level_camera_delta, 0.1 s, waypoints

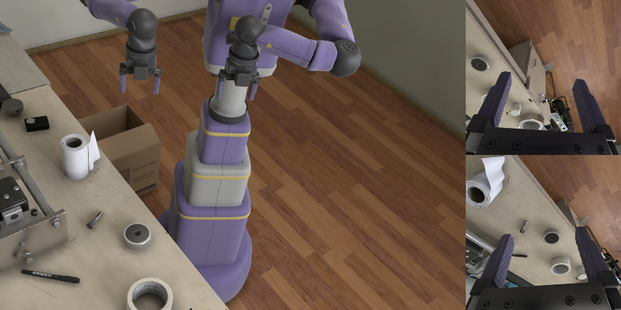R -104 766 1001, 0 100 0, 99 0 13, 68. L 128 737 989, 0 100 0, 99 0 13, 68. Camera 1063, 11 69 72, 99 -16 0

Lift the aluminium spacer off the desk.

R500530500500500500500 L500530500500500500500
